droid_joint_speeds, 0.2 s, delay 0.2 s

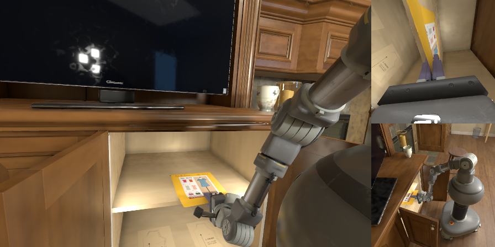R joints 23 118 22 70 -28 -80 68, 579 0 450, 99 -1 -15, 15 0 99, 6. Torso joints 19. Camera -19 269 851, 95 -26 -15, -25 -97 4

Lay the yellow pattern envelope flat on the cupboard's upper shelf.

[-0.06, -0.03, 0.06, -0.18, 0.05, 0.26, 0.06, 1.00, 0.000]
